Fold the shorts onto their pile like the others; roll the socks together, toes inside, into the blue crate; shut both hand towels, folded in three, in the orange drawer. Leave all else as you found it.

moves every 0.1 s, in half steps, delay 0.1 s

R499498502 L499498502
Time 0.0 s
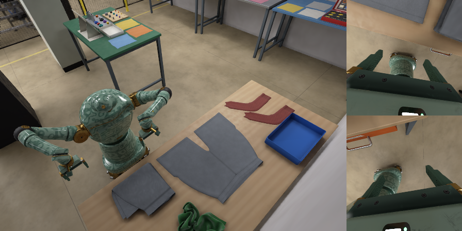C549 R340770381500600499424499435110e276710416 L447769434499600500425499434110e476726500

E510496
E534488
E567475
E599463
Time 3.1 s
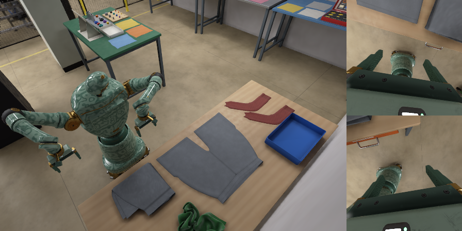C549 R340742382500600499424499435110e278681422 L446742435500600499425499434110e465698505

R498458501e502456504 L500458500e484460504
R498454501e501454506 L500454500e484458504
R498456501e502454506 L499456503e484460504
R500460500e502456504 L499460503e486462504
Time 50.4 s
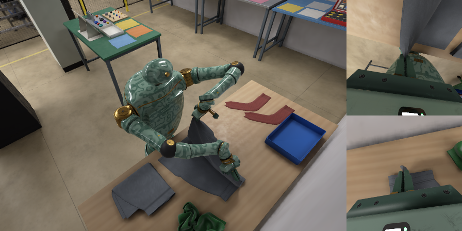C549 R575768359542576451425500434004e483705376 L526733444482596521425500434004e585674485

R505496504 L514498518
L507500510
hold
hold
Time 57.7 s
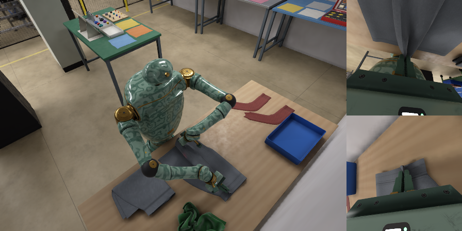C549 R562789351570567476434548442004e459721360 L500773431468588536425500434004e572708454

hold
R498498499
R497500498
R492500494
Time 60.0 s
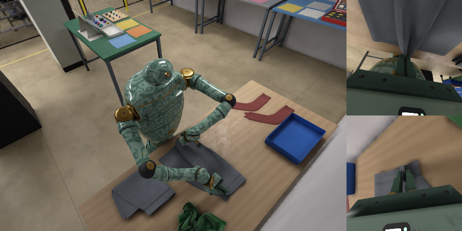C549 R559789349570568476434548442020e456720358 L499773430468588536425500434004e572708454

R497494498
R495496496
R492496494
R485496489500500500503
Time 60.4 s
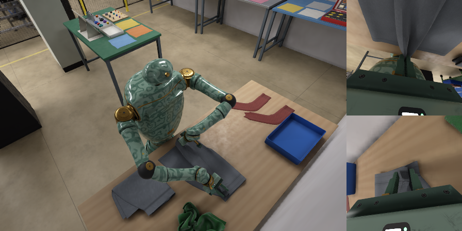C549 R558788348570567475434548442030e455720357 L499773430468588536425500434004e572708454

R479496485
R474496481
R471496479
R469492478500500503504
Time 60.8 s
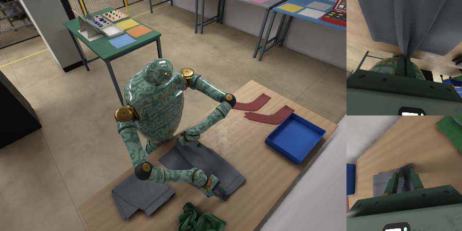C549 R554788345570567475434548442033e451719356 L499773430468588536425500434004e572708454

R466488478497494508500e483464485
R462482480492490514504e489446485
R460472483490488517500
R455462484491488519504
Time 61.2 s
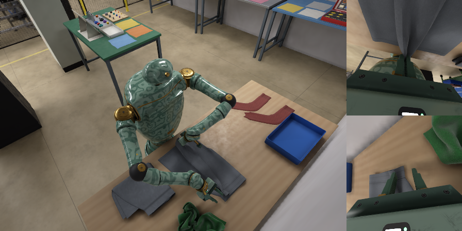C549 R547785340567570476434543438041e446713352 L499773430468588536425500434004e572708454

R452454485491488519500
R447450484490486520504
R445452484490486520500
R442456485490486520503e457454494
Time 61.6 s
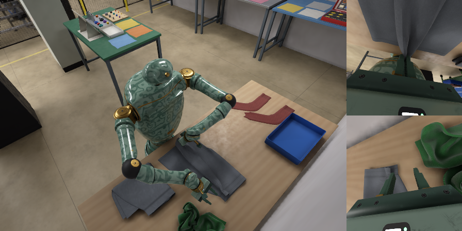C549 R537776337560577477436529429049e441698350 L499773430468588536425500434004e572708454

R440462484492484521500e450474494
R439466483495482521500e452482495
R435470480496482522500e455480497
R432472481496480522504
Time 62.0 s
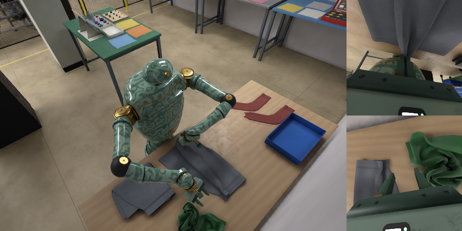C549 R524767333551583479441516421052e431691348 L499773430468588536425500434004e572708454

R428472480496480522500
R422472478495480524503
R420474477495478524500
R419474476496478522500
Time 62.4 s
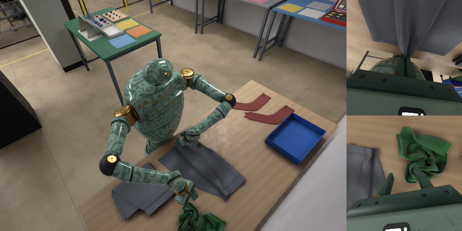C549 R509762329540590482452504412059e420686349 L499773430468588536425500434004e572708454

R414476475496480522500
R410476474496480522505
R408478473496480522500e446504510
R410480471496480522500e449508510
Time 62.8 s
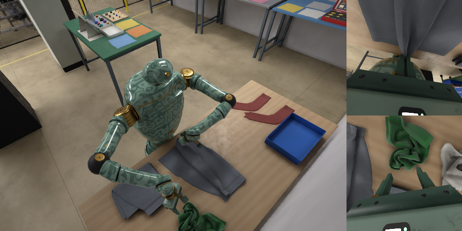C549 R491756324528595485466495406064e408685350 L499773430468588536425500434004e572708454

R414484472496482522500
R426486476497484518500
R443488483498488513500
R461492489497494510503
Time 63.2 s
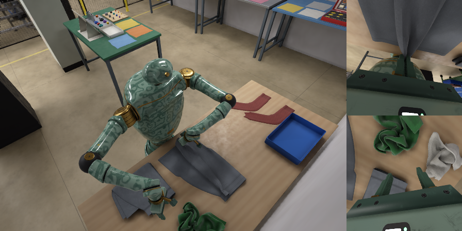C549 R473753318517598486480489403064e398686353 L499773430468588536425500434004e572708454

R482496494498498506500
hold
hold
hold
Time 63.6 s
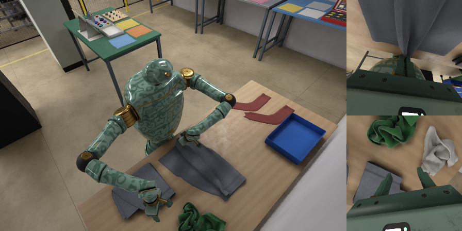C549 R468752316513598485484487402067e396686354 L499773430468588536425500434004e572708454

hold
hold
R499500502 L497502498501500498500
L492506494
L485510489501500498500
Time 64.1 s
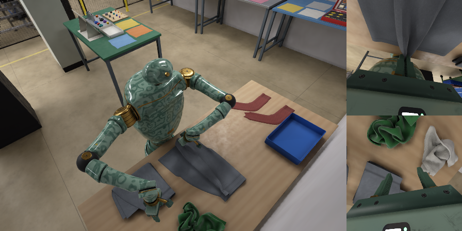C549 R468752316513598485484487402067e396686354 L499773430469588536425501434004e572708454

L481514486502500497500
L477516484501500496500
L474518481501500496500
L472520480501500496500
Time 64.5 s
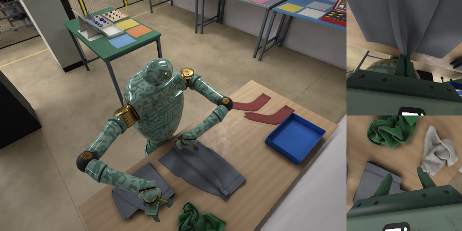C549 R468752316513598485484487402067e396686354 L495777427471588538425503434004e567709449

L471520479502500494500
L471518479502500494500
L472518480501500496500
L472518480501500496500
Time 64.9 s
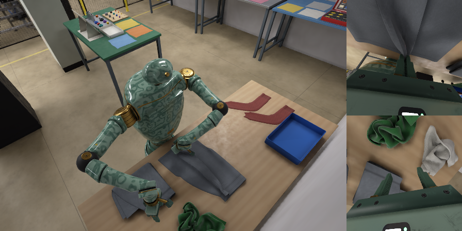C549 R468752316513598485484487402067e396686354 L489781422475588539425508435004e559711443

L472518480502500494500
L471518479502500494500
L471518479502500494500
L472516480501500496500
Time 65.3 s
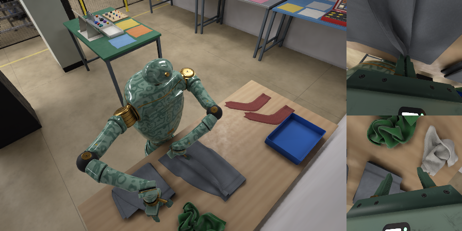C549 R468752316513598485484487402067e396686354 L483785417478589541425512435004e550713438

L472516480501500496500
L474516481501500496500
L477512484
L482508487e480518498
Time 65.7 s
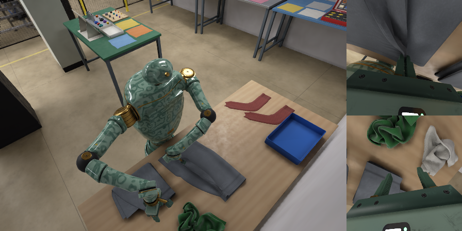C549 R468752316513598485484487402067e396686354 L477789413481589542425515435004e540716434

L487506491e487520501
Le494512501
hold
L499500502
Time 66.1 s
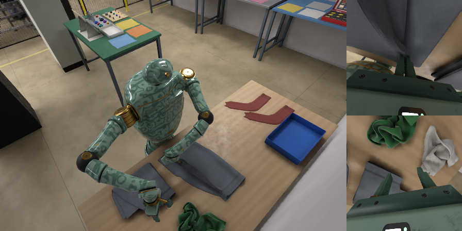C549 R468752316513598485484487402067e396686354 L475790411481589542425515435004e537719434

hold
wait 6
L500500500500500500510
L500500500500500500507
hold
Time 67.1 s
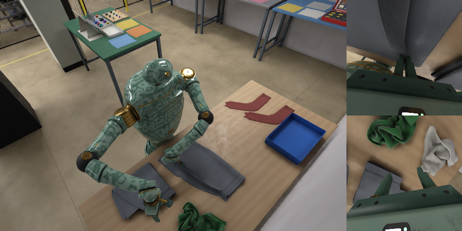C549 R468752316513598485484487402067e396686354 L475790411481589542425515435014e537719434

L499498502
hold
hold
L500500500
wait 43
L499500502500500500509
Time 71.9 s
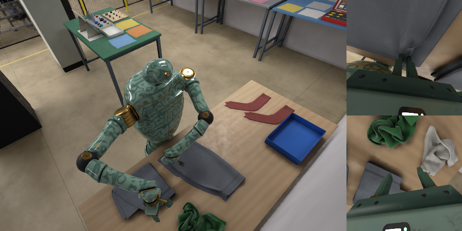C549 R468752316513598485484487402067e396686354 L475790411481589542425515435011e537719434

hold
hold
L500498500
L498498499498500499510
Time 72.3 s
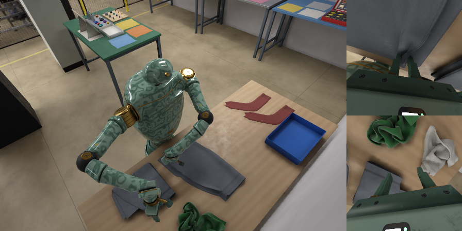C549 R468752316513598485484487402067e396686354 L475790411481589542425515435020e537719434

hold
L497498498499500502500
L490500493494500505500
L483500485489500509500
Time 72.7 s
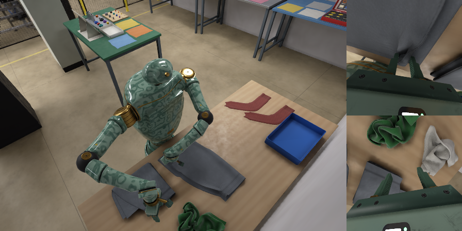C549 R468752316513598485484487402067e396686354 L474790410481589541425514435030e536719434

L477498481485500511500
L473498476485500511500
L472498474487500511500
L473498476487500511500
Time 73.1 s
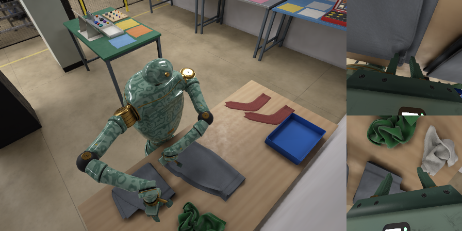C549 R468752316513598485484487402067e396686354 L469790406474591532425501434030e537720434

L480496480486500509500
L486488485487498508505
L494472488489498505500
L499458487490500503504
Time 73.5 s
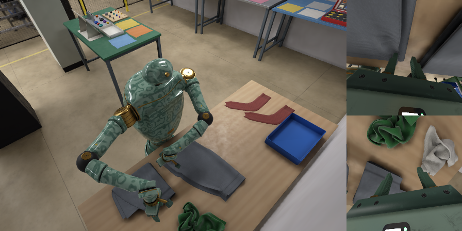C549 R468752316513598485484487402067e396686354 L465788402468592523425491434035e536722434

L503448485492500501500
L508446489492502501504
L515450493491510499500
L523456499492516497503
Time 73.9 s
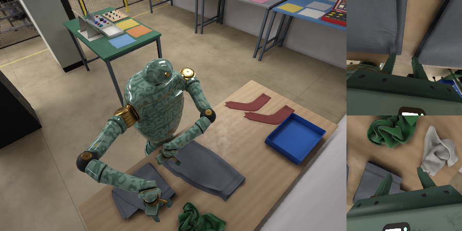C549 R468752316513598485484487402067e396686354 L466777399468593517424485436043e540715434

L534460507492520494500
L549460518493524493503
L560460526493526493500
L568460532493524493503
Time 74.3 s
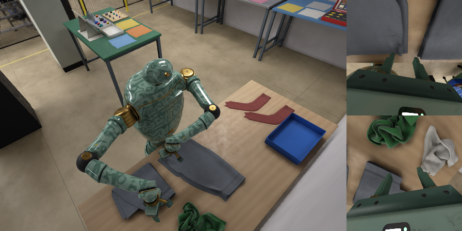C549 R468752316513598485484487402067e396686354 L475768401474595516415485450049e545708435

L576462538493524493500
L583464543495524494504
L584468544495524494500e565478547
L587470543493526493503e564482551
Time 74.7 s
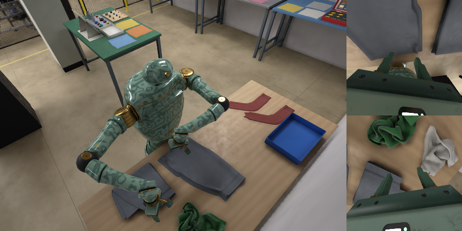C549 R468752316513598485484487402067e396686354 L492760409482597514407487467056e559701442

L585474542493526493500e560482553
L582480540495524494500e557484558
L580484536495524494500e548490557
L577486534495526494500e545496557
